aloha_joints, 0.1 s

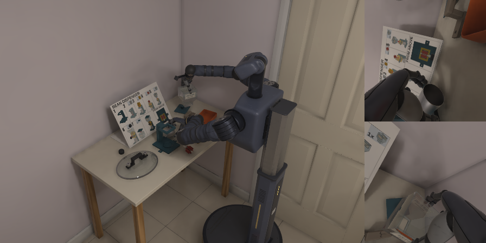R joints 82 32 -81 71 44 -86 62, 693 -281 223, -10 -18 -98, 89 -47 -1, 85, tips 15 -3 124, 24 96 125, 6 97 125, -10 42 56, -22 42 51. L joints 54 -1 -90 67 -9 -82 59, 618 -18 45, 39 53 -75, -92 29 -27, 73, tips 15 -3 125, 24 -90 126, 6 -90 126, -10 -40 66, -21 -39 60. Torso joints 729. Base. Camera -615 1427 1441, 51 -64 -57, -78 -62 0
[0.941, -0.012, -1.577, 1.164, -0.156, -1.429, 1.036, 0.76, 0.015, -0.003, 0.125, 0.024, -0.090, 0.126, 0.006, -0.090, 0.126, -0.010, -0.040, 0.066, -0.021, -0.039, 0.060, 1.430, 0.566, -1.421, 1.239, 0.775, -1.498, 1.090, 0.88, 0.015, -0.003, 0.124, 0.024, 0.096, 0.125, 0.006, 0.097, 0.125, -0.010, 0.042, 0.056, -0.022, 0.042, 0.051, 0.729, 0.000, 0.000, 0.000]

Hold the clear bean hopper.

[0.935, -0.011, -1.579, 1.143, -0.163, -1.406, 1.045, 0.69, 0.015, -0.005, 0.125, 0.024, -0.086, 0.126, 0.006, -0.085, 0.126, -0.010, -0.040, 0.066, -0.021, -0.039, 0.060, 1.430, 0.566, -1.421, 1.239, 0.775, -1.499, 1.089, 0.73, 0.016, 0.022, 0.125, 0.023, 0.083, 0.127, 0.006, 0.084, 0.125, -0.011, 0.042, 0.057, -0.022, 0.042, 0.051, 0.729, 0.000, 0.000, 0.000]
